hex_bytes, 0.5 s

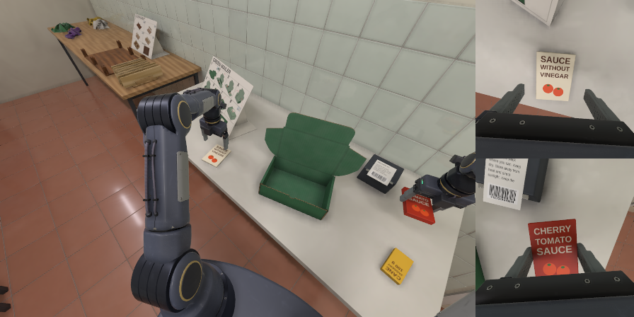R 591 560 308, 6 99 15, 89 1 -45, 74. L -102 594 634, 1 100 1, 84 0 -54, 105. Base. Camera 684, 0 74 67, 100 0 0

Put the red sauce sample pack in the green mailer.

6392EB75580080F7DF69D7FF7FC8028008008000C0800800800
